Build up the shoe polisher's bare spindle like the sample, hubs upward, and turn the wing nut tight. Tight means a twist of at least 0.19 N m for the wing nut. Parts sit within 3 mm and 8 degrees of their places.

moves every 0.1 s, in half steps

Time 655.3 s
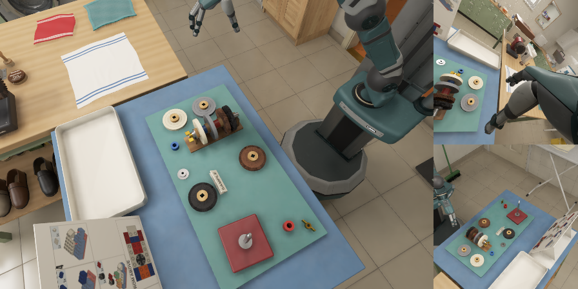C563 R493612396500600500400500495096t515488623i521606624m504606625e596608405

hold
Rm500498500
Ri498500500m500481499
Ri496500500m500456485
Ri495500500m501445462
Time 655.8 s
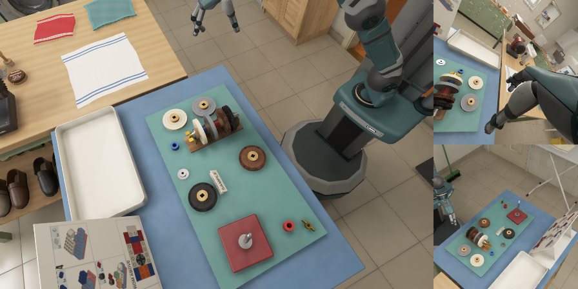C563 R493612396500600500400500495086t515488623i518605624m504572617e596608405

Rm502459456
Ri498500500m502482469
Rm501496487
Rm500499493
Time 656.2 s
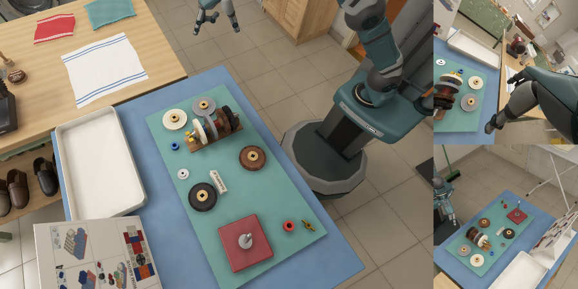C563 R493612396500600500400500495072t515488623i516605624m506544579e596608405

Rm500500495
B505500505
B518500518
R497502496 B534501535
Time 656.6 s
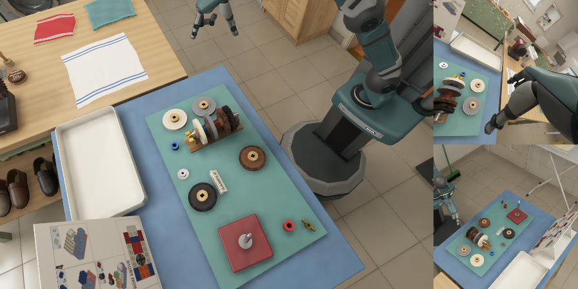C563 R490611388500600500400500492072t515488623i516605624m506544574e594608402

R495504493 B546502547
R498502495 B550502550
B545502545
B535501536
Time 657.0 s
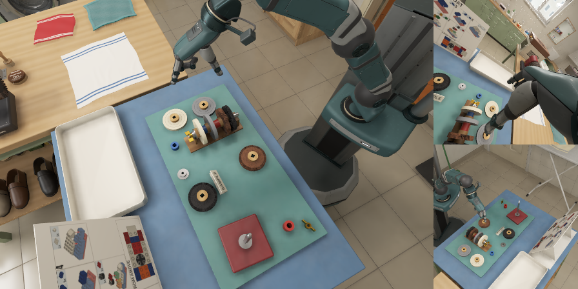C563 R481612354500600500402500479072t515488623i516605624m506544574e582608380

R503498504 B519501520
R502498505
R503496508
hold
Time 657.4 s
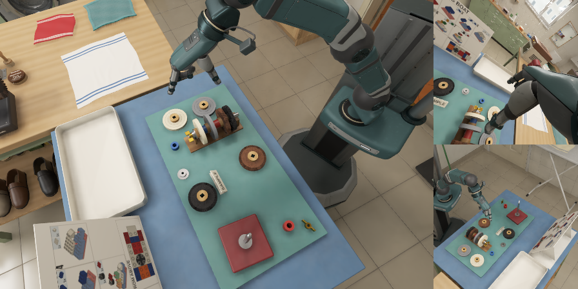C563 R480611346500600500403500475072t515488623i516605624m506544574e579608374

hold
hold
hold
hold
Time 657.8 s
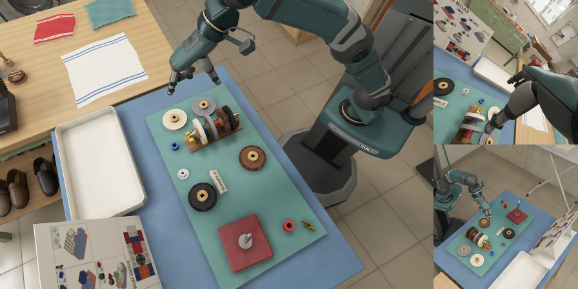C563 R480612345500600500403500475072t515488623i516605624m506544574e579608374

R499500497t500501500i500499500
R501504489500498500500t500512501i500489501
R499512475500496500500t500512501i500488501
R500530451500492500500t500515501i500486501
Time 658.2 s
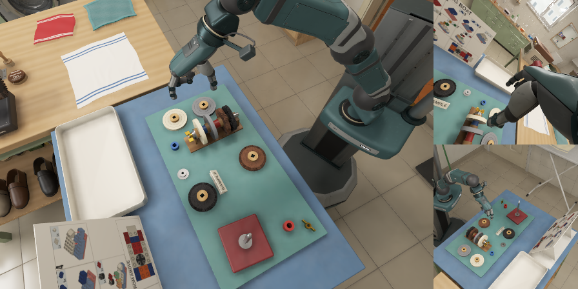C563 R480613342500600500404500473055t515499624i516594625m506544574e579608373

R499550430500488500500t500506501i500494501
R500570417500488500500t500515500i500484500m500500497
R500584415498488499500t500504500i500496500m500499500
R500592417498490499500t500514499i500487499m500500498
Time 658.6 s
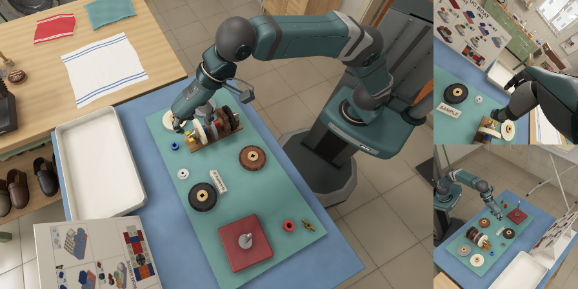C563 R480627327501600500406501465037t515510625i516582626m506544573e583607369

R500598421497490501500t500496500i500506500m500500502
R500602426497492501500m500500501
R502604429497492501500
R502608434498494499500
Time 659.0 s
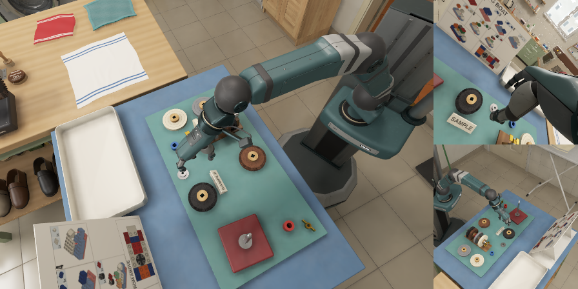C563 R479652309501600498409500458043t515507625i516587626m506543574e583608365

R501608440498494499500
R499602453498496499500
R502590465
R502564479497498501500
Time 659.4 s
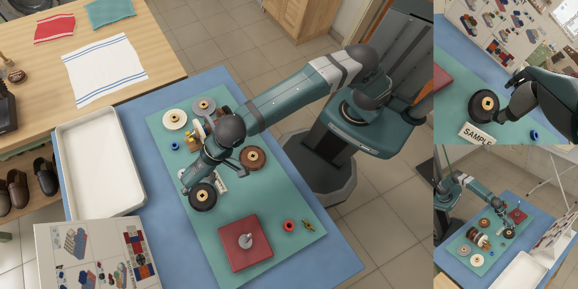C563 R479673300502600497410501456044t515506625i516587626m506543574e580612360

R502540487
R500518496
hold
hold
hold
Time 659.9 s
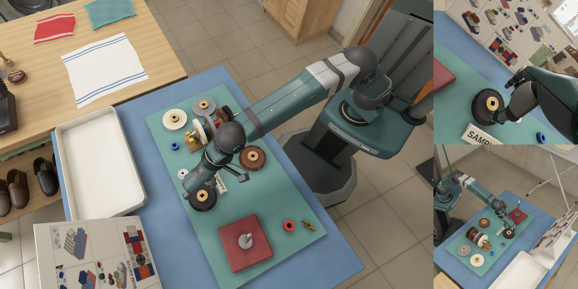C563 R479676299501600497410500456044t515506625i516587626m506543574e580613359

hold
R500500500t500503500i500496500
R500504500
R500508500i500496500
R500510500t500503500i500497500
R500510500
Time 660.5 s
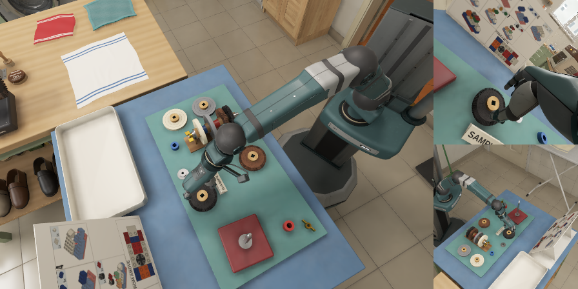C563 R479678299501600497410500456039t515509625i516583626m506543574e580613359

R500510500500502500500
R500512500t500499500
R500512500t500505499i500493499m500500499
R500512500500500500500t500502500i500499500m500500501
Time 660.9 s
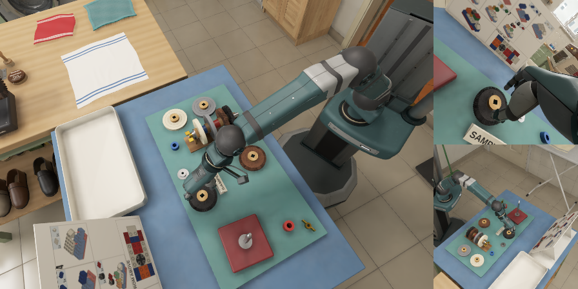C563 R479680299502600496410500456036t515511625i516580625m506543574e579613359

R500510500t500506499i500494499m500500499
R500510500498502499500t500499500i500503500m500500501
R500512500
R500512500
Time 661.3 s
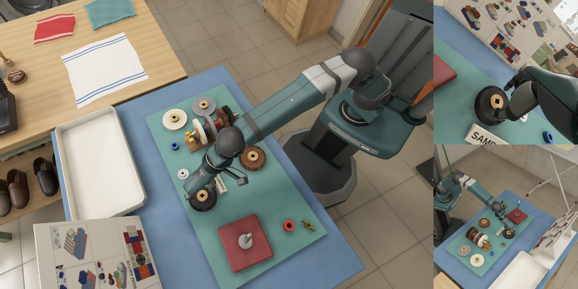C563 R479682299502600496410500457033t515513624i516579625m506543574e579613359

R500512500
R500510500
R498510499
R498510499500502500500
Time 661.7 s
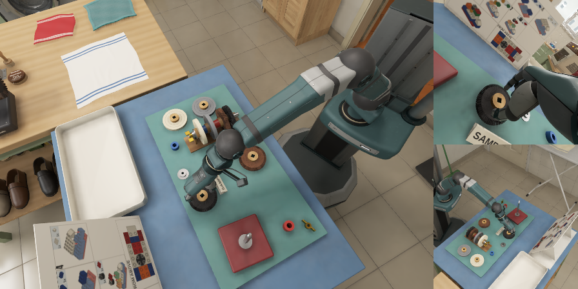C563 R479685299502600496410500457034t515512624i516581625m506543575e578614358

R500510500
R500510500
R500510500500500500500
R500512500
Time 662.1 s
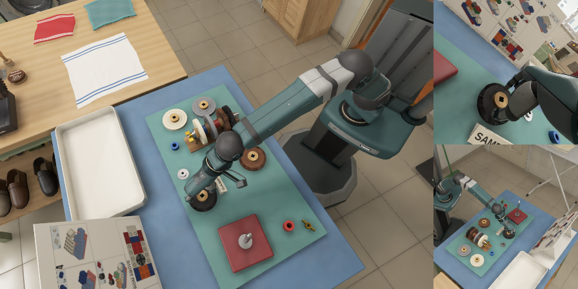C563 R479687299502600495409500458034t515512624i516581625m506543575e578615358

R500510500
R500510500
R500514500
R500500500i499501500
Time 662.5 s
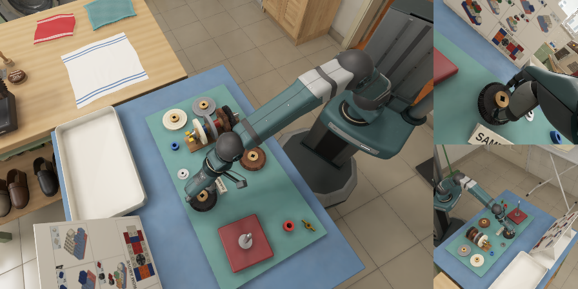C563 R479688298502600495409499458035t515512624i516581625m506543575e578615358

hold
hold
hold
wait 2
Rt500504500i500496500
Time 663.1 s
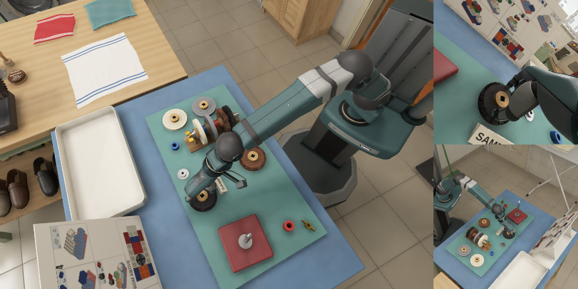C563 R479688298502600495409500458035t515512624i515581625m506543575e578615358

R497500501t500505500i500495500
Rt500505500
Rt500504500i501495500
Rt500504500
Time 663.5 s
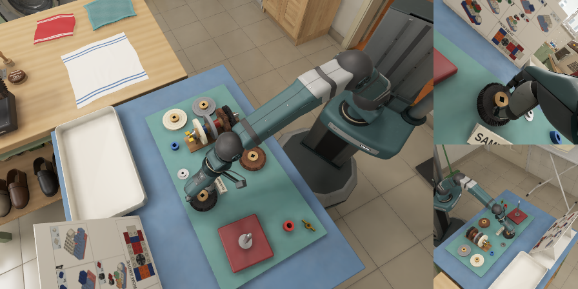C563 R479688299502600495409500458027t515517624i515576625m506543575e578615358

Rt500504500i500495500
Rt500504500i500496500
R500500500498502499500t500504500i500496500
R500500500495506497500t500504500i500496500
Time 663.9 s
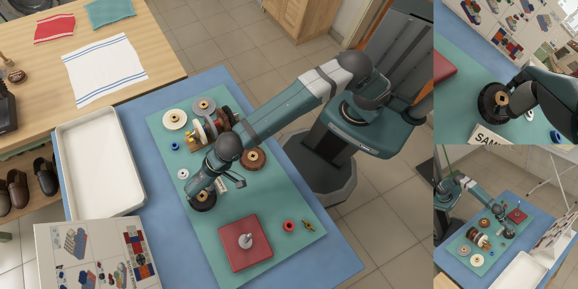C563 R479688299502600494409500459021t515521625i515571625m506543575e578615358

R499500502491514495500t500505500i500496500
R500500504483524494500t500499500i500496500
R499500506475534492500t500502499i500498499m500500499
R501502507470540494500t500504499i500497499m500500497
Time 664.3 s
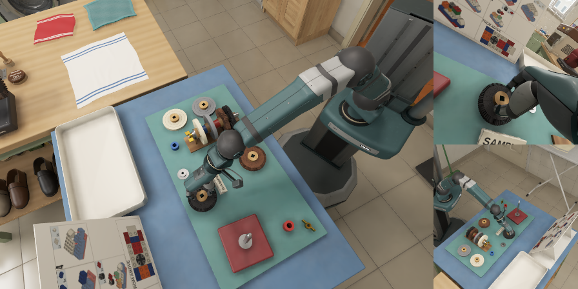C563 R479688299505598482403500475020t515521625i515570625m506543574e579614359

R501502507467542494500t500506499i500497499
R503502508463540497500t501505500m500500497
R501504507462538501500m500500497
R503504508461536502500m500500497
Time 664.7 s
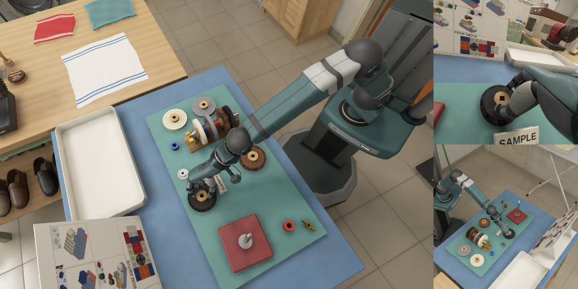C563 R479688299496588453400500508019t515523625i515570625m506543570e582610362

R503506508458534503500
R503508508458530508500
R504506506461524510500
R503506504470516507500
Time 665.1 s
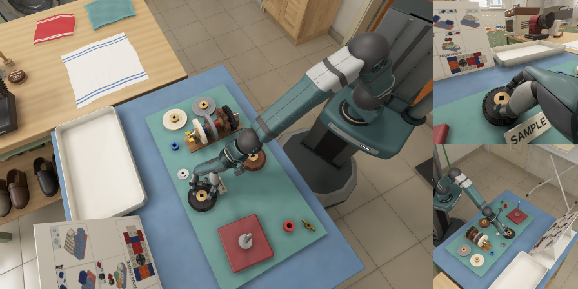C563 R479688300480570432404500528019t516523625i515570625m506543569e585607364

R501504503479510505500
R501502503489506504500
hold
hold
Rt500505499i501495500m500500499
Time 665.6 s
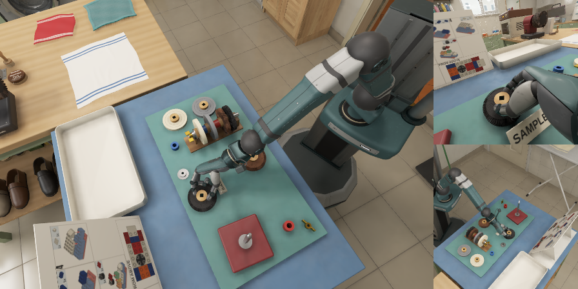C563 R479688300476565428405500532019t516523625i515570625m506543569e585607364

R500498500t500507498i501493499m500501498
R501488498t500508498i501492498m500500497
R502474496500498500500t500509498i501491498m500500497
R509448491i501491498m500500497
